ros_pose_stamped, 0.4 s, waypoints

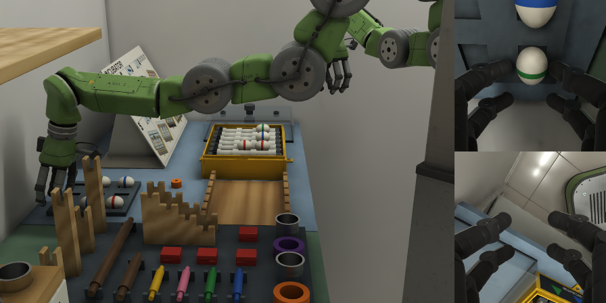R 450 -331 988, 0 0 -100, -97 24 0, 34, tips 18 -25 147, 18 25 147, -18 25 147, -18 -25 146. L 572 539 872, 16 15 -98, -68 73 0, 34, tips 19 25 146, 18 -25 146, -18 -25 146, -18 25 146. Base. Camera -457 1001 1363, 67 -65 -34, -70 -71 -2
right_pose: {position: {x: 0.4500, y: -0.3309, z: 0.9883}, orientation: {x: 0.617, y: -0.787, z: 0.001, w: 0.002}}
right_gripper: {position: 0.0341}
right_thumb: {thumb_x: 0.0184, thumb_y: -0.0252, thumb_z: 0.1470}
right_index: {index_x: 0.0184, index_y: 0.0250, index_z: 0.1469}
right_middle: {middle_x: -0.0184, middle_y: 0.0248, middle_z: 0.1465}
right_ring: {ring_x: -0.0184, ring_y: -0.0250, ring_z: 0.1464}
left_pose: {position: {x: 0.5718, y: 0.5395, z: 0.8716}, orientation: {x: -0.364, y: 0.925, z: 0.042, w: 0.103}}
left_gripper: {position: 0.0345}
left_thumb: {thumb_x: 0.0185, thumb_y: 0.0250, thumb_z: 0.1463}
left_index: {index_x: 0.0184, index_y: -0.0254, index_z: 0.1465}
left_middle: {middle_x: -0.0184, middle_y: -0.0249, middle_z: 0.1462}
left_ring: {ring_x: -0.0184, ring_y: 0.0252, ring_z: 0.1463}
base: {forward: 0.0000, left: 0.0000, turn_left: 0.000}

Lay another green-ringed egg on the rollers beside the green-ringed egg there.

right_pose: {position: {x: 0.4502, y: -0.3307, z: 0.9883}, orientation: {x: 0.617, y: -0.787, z: 0.000, w: 0.002}}
right_gripper: {position: 0.0342}
right_thumb: {thumb_x: 0.0184, thumb_y: -0.0253, thumb_z: 0.1470}
right_index: {index_x: 0.0184, index_y: 0.0251, index_z: 0.1469}
right_middle: {middle_x: -0.0184, middle_y: 0.0254, middle_z: 0.1465}
right_ring: {ring_x: -0.0184, ring_y: -0.0251, ring_z: 0.1464}
left_pose: {position: {x: 0.5713, y: 0.5393, z: 0.8719}, orientation: {x: -0.364, y: 0.924, z: 0.039, w: 0.106}}
left_gripper: {position: 0.0123}
left_thumb: {thumb_x: 0.0185, thumb_y: 0.0199, thumb_z: 0.1462}
left_index: {index_x: 0.0184, index_y: -0.0194, index_z: 0.1465}
left_middle: {middle_x: -0.0184, middle_y: -0.0209, middle_z: 0.1462}
left_ring: {ring_x: -0.0184, ring_y: 0.0211, ring_z: 0.1463}
base: {forward: 0.0000, left: 0.0001, turn_left: 0.000}
